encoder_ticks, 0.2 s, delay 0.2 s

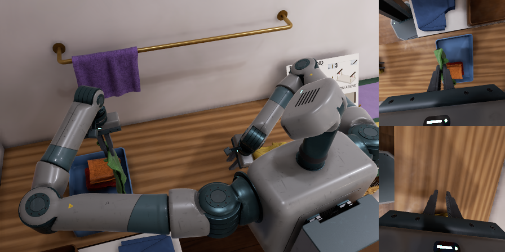R joints 83 21 -117 133 -136 79 42, 444 -47 903, 33 8 -94, 93 -19 31, 26. L joints 86 69 -72 111 97 -102 32, 518 421 1143, -1 -6 -100, 18 98 -6, 8. Torso joints 807. Base. Camera -296 489 2099, 62 -29 -73, -42 -91 0
2990,2287,715,3561,501,2952,2530,26,3029,2834,1229,3309,3150,884,2416,8,807,0,0,2048

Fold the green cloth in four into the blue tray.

2990,2287,715,3560,502,2951,2529,26,2989,2878,1220,3289,3107,915,2342,6,807,0,0,2048
